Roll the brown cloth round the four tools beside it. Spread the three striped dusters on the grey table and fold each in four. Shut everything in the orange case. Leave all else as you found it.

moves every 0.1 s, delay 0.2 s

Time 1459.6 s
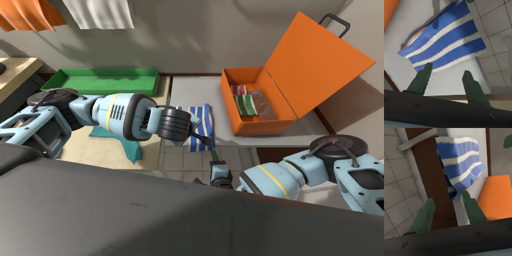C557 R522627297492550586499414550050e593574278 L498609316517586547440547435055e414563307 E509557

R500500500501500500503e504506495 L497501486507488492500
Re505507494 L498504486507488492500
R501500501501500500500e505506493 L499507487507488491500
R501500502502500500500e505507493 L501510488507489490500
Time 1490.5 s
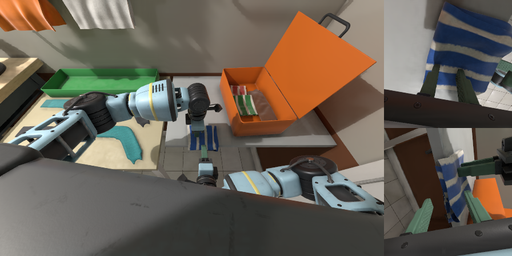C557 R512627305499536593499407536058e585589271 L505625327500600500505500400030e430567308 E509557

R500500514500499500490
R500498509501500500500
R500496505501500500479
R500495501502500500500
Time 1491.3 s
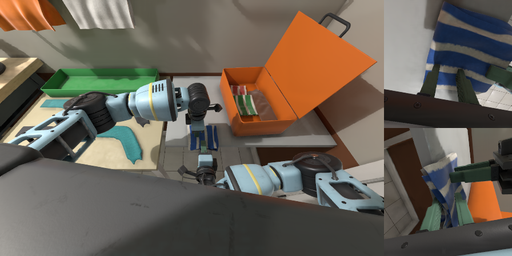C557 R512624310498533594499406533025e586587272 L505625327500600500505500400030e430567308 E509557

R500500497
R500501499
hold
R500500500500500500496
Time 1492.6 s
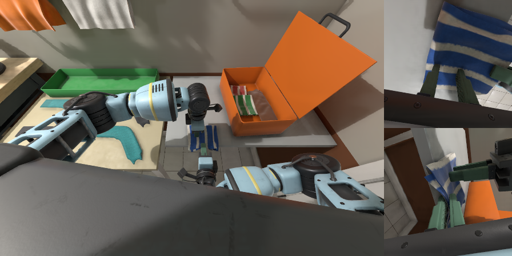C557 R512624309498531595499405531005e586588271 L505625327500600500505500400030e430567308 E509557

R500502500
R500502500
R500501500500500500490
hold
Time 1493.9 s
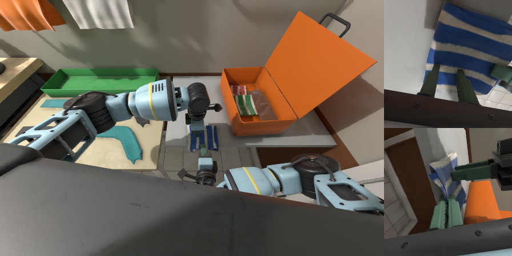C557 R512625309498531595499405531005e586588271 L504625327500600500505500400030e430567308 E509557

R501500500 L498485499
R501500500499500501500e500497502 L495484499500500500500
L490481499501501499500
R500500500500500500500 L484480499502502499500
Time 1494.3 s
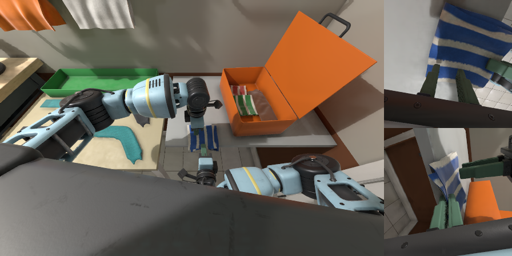C557 R512625309498532595500405532005e586588271 L503619327500600500506500400030e429564309 E509557

L480479497502502498500
L477478497503502497500
R500497500498500500500 L475479497503501498500
R500495501497500500500 L473481496503501499500
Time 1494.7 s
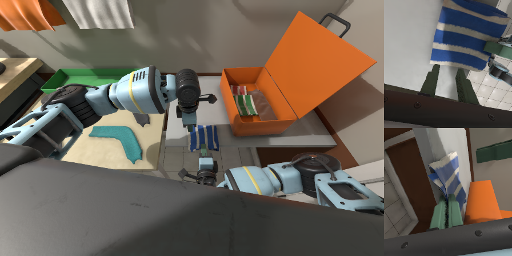C557 R512625309498532595500405532005e586588272 L495610326504600504503504400030e418561309 E509557

R500493502496500500500 L472485495502501500500
R500491503494500500500 L471487494502500500500e471489492
R499488504493500500500 L470488494502500500500
R499486505493500500500 L470489494502500501500
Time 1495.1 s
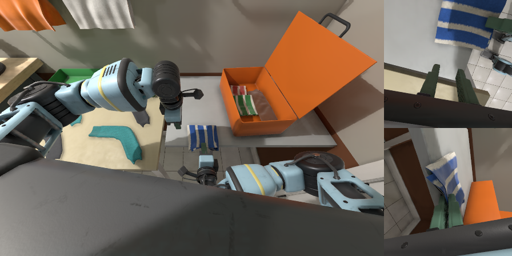C557 R512622310498538592499407538005e587586273 L483603324505600508503508400030e406557306 E509557

R499484507492500500500 L471491494
R499481509491500500500 L473492493501500501500
R499480511490500500500e501484511 L473494493501500501500
R499479511490500500500e501482511 L474494493501500501500
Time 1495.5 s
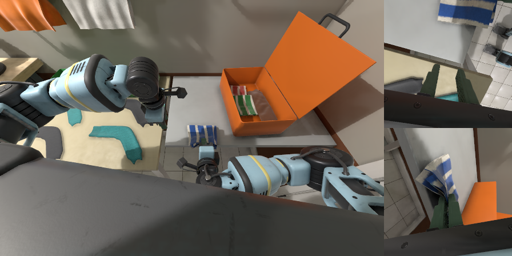C557 R512615313498548587499413548005e588581275 L471598321504599511503511401030e394554301 E509557

R500479512490500500500 L476495494
R501479513490500500500 L478496494500500502500
R502479515490500500500 L480498494
R503479516491500500500 L482498495500500502500
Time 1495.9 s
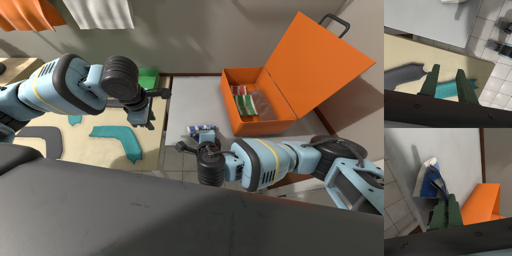C557 R512606318498561579499420561005e589574280 L460596318502599512502512401030e385552295 E509557

R503478516491500500500 L483498495
R503478516492500500500 L485498496
R505477516492500500500 L488499497500500501500
R507477516493500500500e503480507 L491500497
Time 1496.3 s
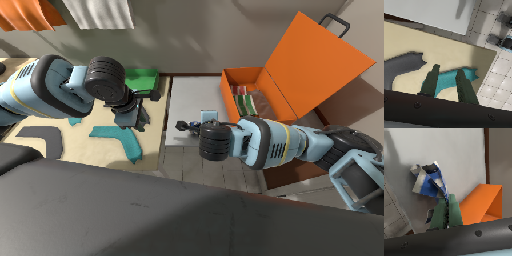C557 R513597325498570571499429570005e590567283 L453595316501599512502512401030e379550290 E509557

R510477517494500500500 L495500498
R511476517495500500500
R511475517495500500500
R512475517495500500500
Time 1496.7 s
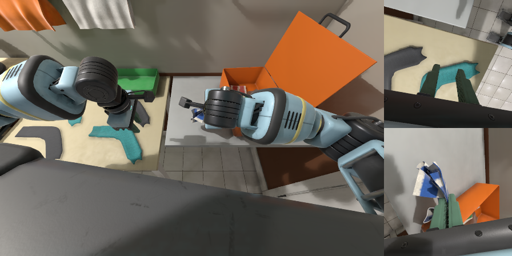C557 R517586332498576564498436576005e592559285 L450595315500599512502512401030e377549288 E509557

R512475516495500500500
R512476516496500500500
R514478517496500500500
R516480519496500500500
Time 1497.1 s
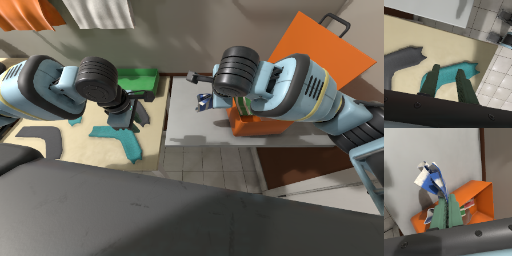C557 R522575339498581559498441581005e593552286 L450595315500599512502512401030e377549288 E509557

R519484520
R521489521499499500500
R522491522
R523492522500499500500
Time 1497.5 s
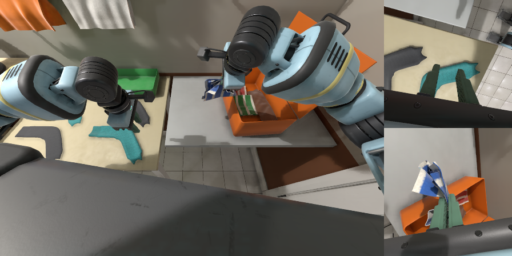C557 R530568348498583556498444583005e596547286 L450595315500599512502512401030e377549288 E509557

R523492522
R524493523500499500500
R523495524501498500500
R523497524
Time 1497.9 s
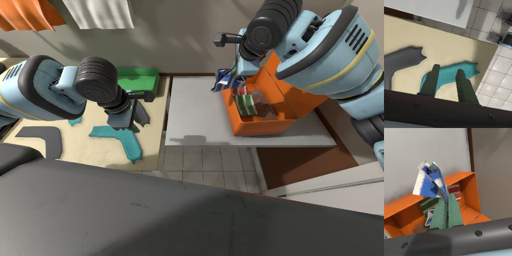C557 R540565358497583556497444583005e599545284 L450595315500599512502512401030e377549288 E509557

R521499525502499500500e504496498
R520501525503499500500e504497498
R520503526504499501500
R521504526504499501500
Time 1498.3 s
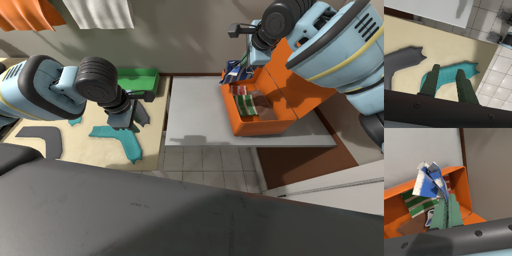C557 R549564369496581558495441581005e601544284 L450595315500599512502512401030e377549288 E509557

R521504526504499500500
R520504526504499500500
R518506525504499500500
R515508523503499500500
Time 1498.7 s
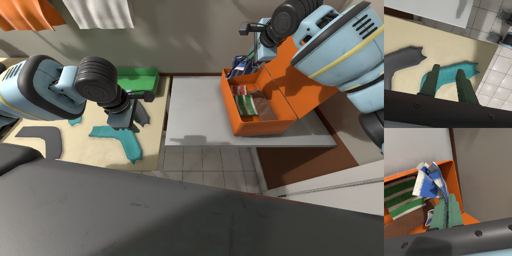C557 R558566381495578563494437577005e600545284 L450595315500599512502512401030e377549288 E509557

R510511519503499500500
R507514516503499500500
R505517513503500500500
R502518512
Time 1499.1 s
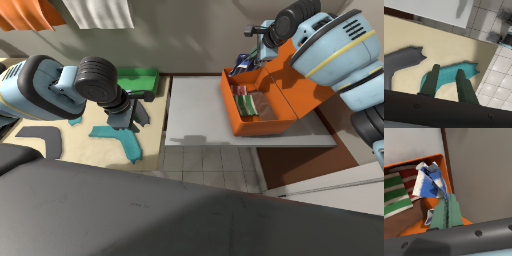C557 R563570390494575566493433574005e597547285 L450595315500599512502512401030e377549288 E509557

R501520511502500500500
R501520511502500500500
R502520511502500500500
R502519511502500500500
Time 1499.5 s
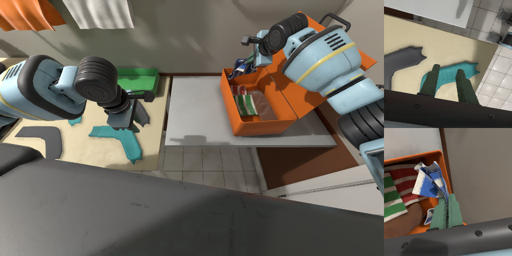C557 R564578395494573568494431572005e594550286 L450595315500599512502512401030e377549288 E509557

R502517510503500500500
R501516509
R501513507
R500508505501500500500
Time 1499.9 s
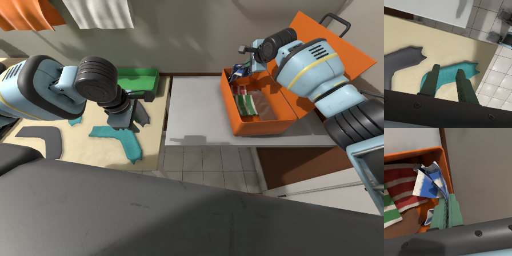C557 R565586399493570571494429570005e590553287 L450595315500599512502512401030e377549288 E509557

hold
hold
hold
hold
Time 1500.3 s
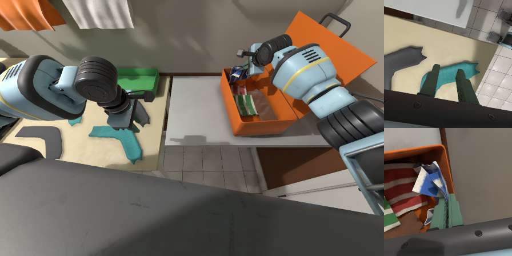C557 R565588401493570571494428570005e589554287 L450595315500599512502512401030e377549288 E509557

hold
hold
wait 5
R500502500
R500505499501500500500
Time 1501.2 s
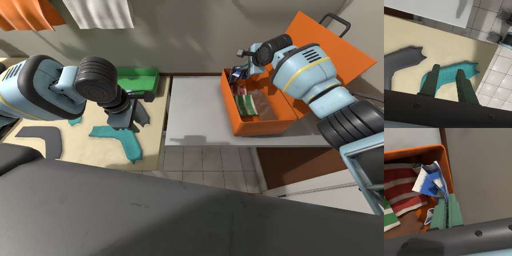C557 R565588401493570571494428570005e589554287 L450595315500599512502512401030e377549288 E509557

R500509498502500500500
R501512498503500500500
R501514497504500500500
R500513496504500500500
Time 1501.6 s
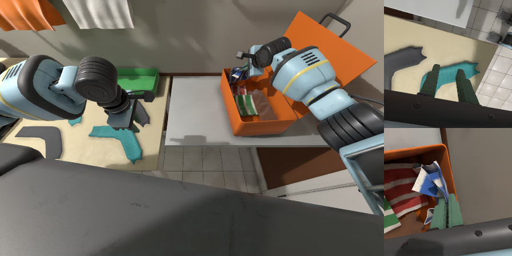C557 R565591400494569573494427568005e590557286 L450595315500599512502512401030e377549288 E509557

R501512495503500500500
R501511495503500501500
R501511493e509506493
R501509492502500500500
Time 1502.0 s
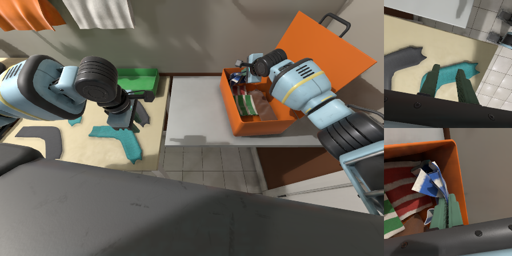C557 R565596398493565576494424565005e594562283 L450595315500599512502512401030e377549288 E509557

R500509492
R501511492501500500500
R501509493
R501509493
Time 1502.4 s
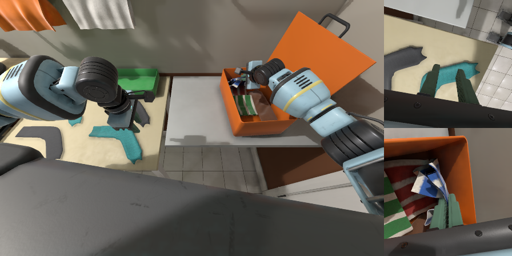C557 R565601395493563577494422563005e597565280 L450595315500599512502512401030e377549288 E509557

R501507493
R500507492
R500508492
R501507493499500500500
